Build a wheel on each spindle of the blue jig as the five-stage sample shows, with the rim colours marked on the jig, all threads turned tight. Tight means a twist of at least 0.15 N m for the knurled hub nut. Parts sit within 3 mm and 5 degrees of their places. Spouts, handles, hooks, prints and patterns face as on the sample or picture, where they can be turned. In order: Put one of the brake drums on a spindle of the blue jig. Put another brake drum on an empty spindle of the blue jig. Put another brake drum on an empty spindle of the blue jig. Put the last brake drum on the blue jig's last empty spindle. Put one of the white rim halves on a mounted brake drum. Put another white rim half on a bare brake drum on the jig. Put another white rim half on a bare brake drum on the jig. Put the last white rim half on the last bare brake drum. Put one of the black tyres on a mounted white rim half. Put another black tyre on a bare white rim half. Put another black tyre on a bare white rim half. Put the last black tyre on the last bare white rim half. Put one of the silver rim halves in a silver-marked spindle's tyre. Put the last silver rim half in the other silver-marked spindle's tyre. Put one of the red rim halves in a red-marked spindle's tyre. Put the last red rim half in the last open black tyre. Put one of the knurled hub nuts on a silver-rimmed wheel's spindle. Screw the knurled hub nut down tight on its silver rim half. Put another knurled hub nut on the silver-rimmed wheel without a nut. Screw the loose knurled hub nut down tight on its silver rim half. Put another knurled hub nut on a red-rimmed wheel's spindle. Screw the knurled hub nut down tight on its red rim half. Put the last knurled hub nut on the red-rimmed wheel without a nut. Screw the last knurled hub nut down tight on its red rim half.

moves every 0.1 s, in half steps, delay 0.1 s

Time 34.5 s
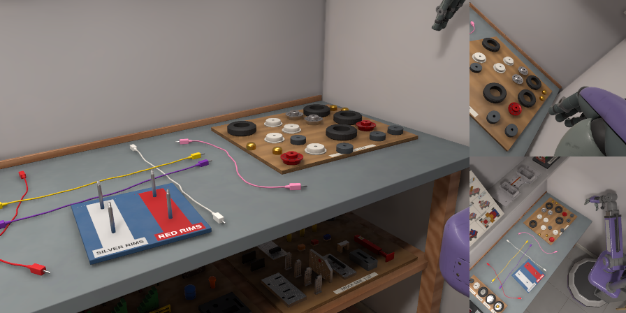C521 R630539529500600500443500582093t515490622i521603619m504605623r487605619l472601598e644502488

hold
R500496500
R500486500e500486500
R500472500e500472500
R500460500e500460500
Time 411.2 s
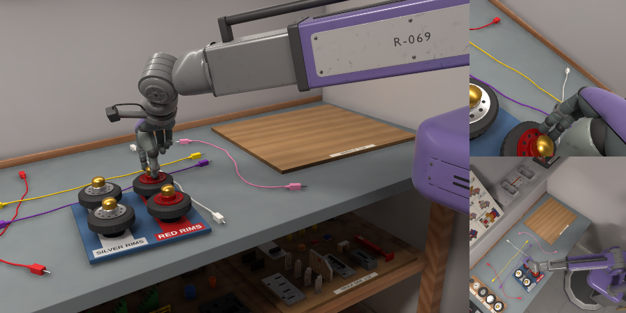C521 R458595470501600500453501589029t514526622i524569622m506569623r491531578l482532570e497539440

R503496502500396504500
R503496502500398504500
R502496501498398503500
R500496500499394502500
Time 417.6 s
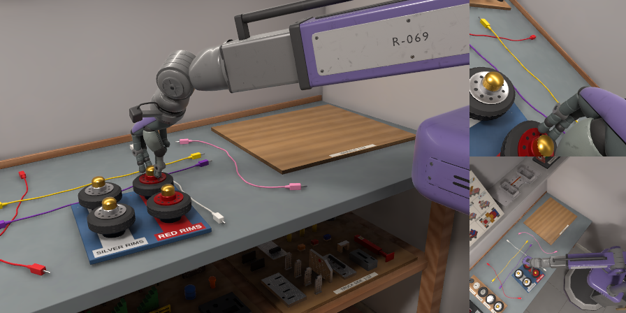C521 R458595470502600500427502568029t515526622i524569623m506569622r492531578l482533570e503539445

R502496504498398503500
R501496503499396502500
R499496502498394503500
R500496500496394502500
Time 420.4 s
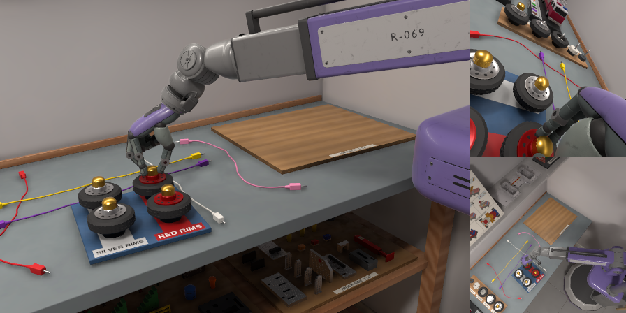C521 R458595471501600499400501499016t514531621i523561623m506562621r492528567l483530558e507540461

R500496500504602500500
R502498501503604499500t507517494
R502496501503606499500
R502496501503606499500
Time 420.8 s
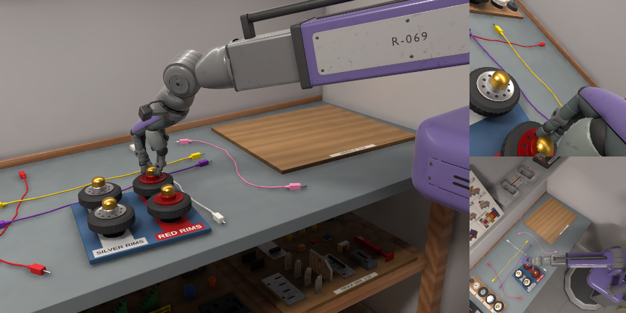C521 R458595470500600498432501574016t512531621i524561623m506563622r492528565l484531556e502539444

R502496501504606498500
R502496501502608497500
R503496502501608498500
R504496500501608498500t509517494m500493497r499500498l500500501
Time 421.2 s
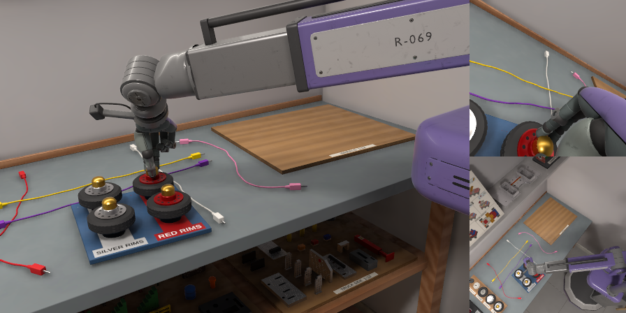C521 R458595471499600499491501600016t512531621i524561623m506564622r492529565l484531556e486540437

R504496500499606497500
R504496500499606497500t511516494
R503496499499594497500t505508498i499496499m500497499r500500499
R503496499499574497500t500501500i500499500m500501500r501500500l501500500
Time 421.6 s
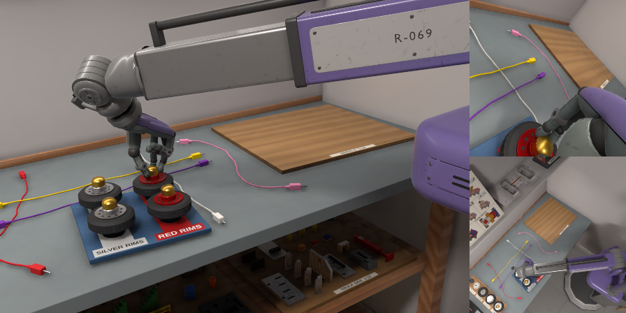C521 R458595471499600500570501571016t511531621i524561623m507563622r492528564l483531556e466540442

R504496498498548499500t499500500i500501500
R504498498498522499500t500499500m500501500
R503498499i499501500m500501500
R503498499500500500500t501499499i499501500m500502500
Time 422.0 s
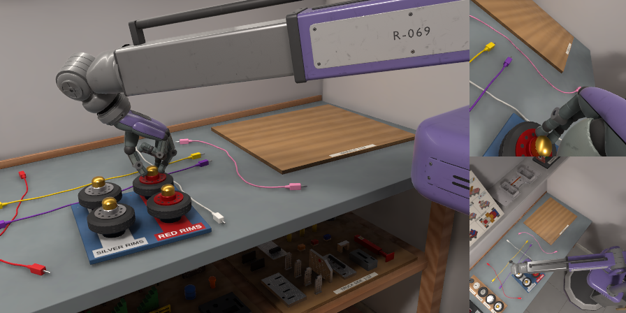C521 R458595471500600500592500540019t510530621i525563623m507565622r493528565l484531556e458540449

Rt502496499i499505500m500505500r499500501l500500502
Rt504495500i499508500m500504501r499500503l500499505
Rt503497501r499502507l499500507
Rt503499501i500502500m500500501r499502506l499501510
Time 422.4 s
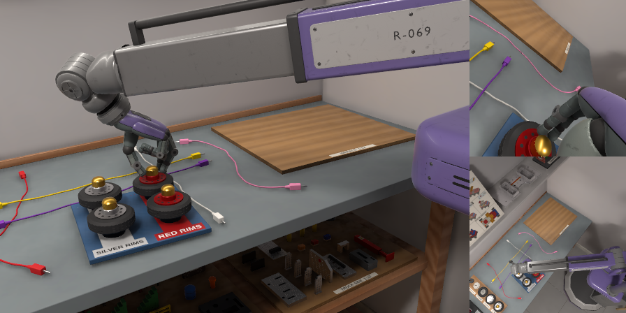C521 R458595471500600500592500540027t512526621i524568623m507569622r492528566l483531558e458541449

R502498501500486500500r500501504
R502498501500464500500r500501503
R503498499500436500500r500501503
R503498499499414502500r499501503l500501502
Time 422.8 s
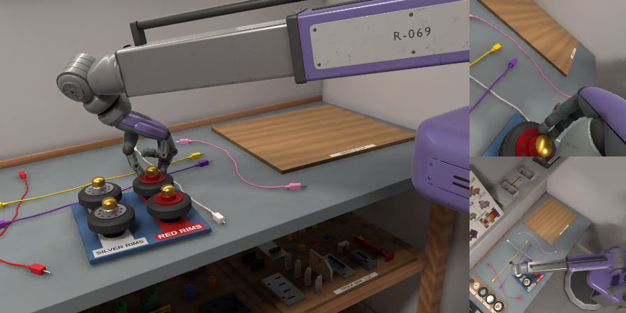C521 R458595471500600500586500550029t515525622i523570623m507569623r492530574l482532567e460541447

R503498499501402503500l500501502
R503498499502398501500i500499500m500499500r500500502l500501503
R501496498502408501500t500503500i500495500m500495500
R500496500501426503500t500507500i500494500m500494500
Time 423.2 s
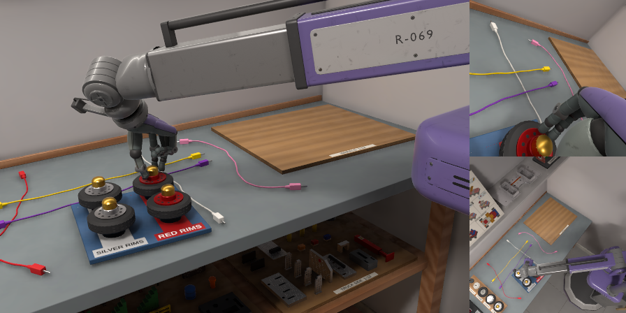C521 R458595471500600499545501589029t515525622i524570623m507569623r491531577l482532568e475540438

R502496501501454503500i500494500m500494500
R502498501501478503500i500495499m500499499
R502498501t500505498m499496498r500500499
Rt502516494i499492498m499491496r500499496l501499497
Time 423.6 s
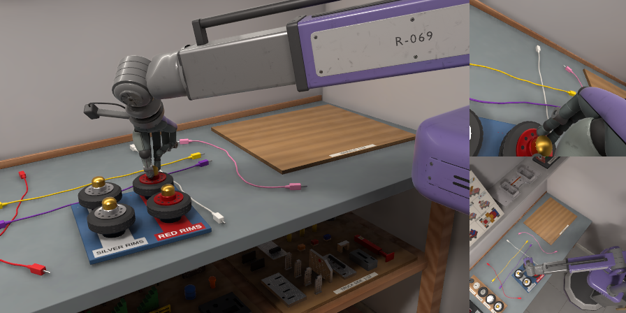C521 R458595471500600500502500600020t515529622i524564623m507564624r491531579l482533570e485540437

R503498499500512500500t503524490i498488497m499487495l501499496
R503498499500528500500t502519493i498491498m500490496r500499496l502499496
R503498499500548500500t501518493r500499496l502500496
R503498499500566500500i498491497r500499496l501500496
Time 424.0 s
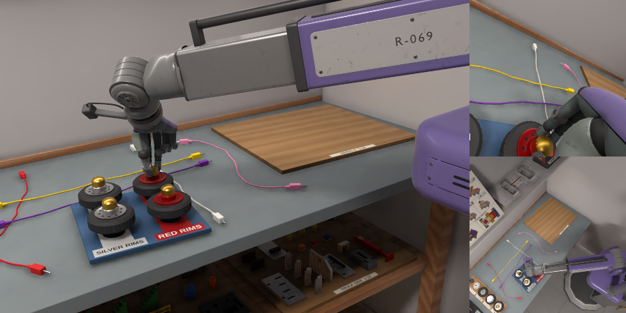C521 R458595471500600500506500600016t516531621i524562623m506563622r492530575l482532567e483540436

R503498499500574500500r500499496l501499496
R504496500498578499500t505519493i498490498m499488496r500499496l500499496
R506496499498578499500t509522491i498490497m499486494r500499496l500500496
R506496499498578499500t511523490i498489497m499485493l500500498
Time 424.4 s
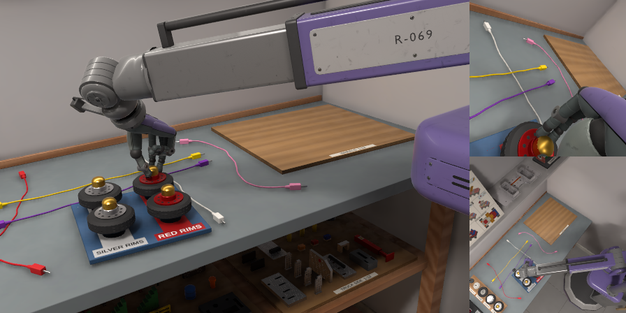C521 R458595471499600500556500583015t509532621i524561622m507564623r492529571l484531561e470540439

R506496499498570499500t507511497i499495499m499493497r500500499
R503496499498556499500t502499500i499500500m500501500r500501502l500500502
R503496499498536499500i499501500m500502501
Rt503498500m500502500
